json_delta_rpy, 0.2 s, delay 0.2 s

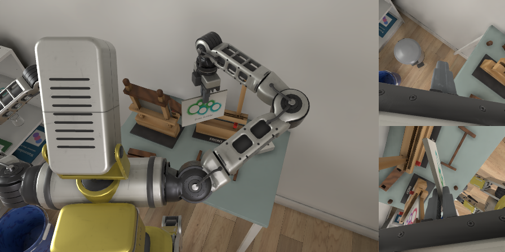R 388 -267 321, -8 3 -100, -94 -34 7, 5. L 478 251 266, 49 0 -87, 0 -100 0, 0. Base. Camera -237 -212 1006, 59 0 -80, -2 -100 -1

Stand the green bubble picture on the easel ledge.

{"right": {"position": {"x": 22.4, "y": -20.9, "z": -9.1}, "rotation": {"roll": -0.7, "pitch": 1.3, "yaw": -8.3}, "grip": 0.00}}
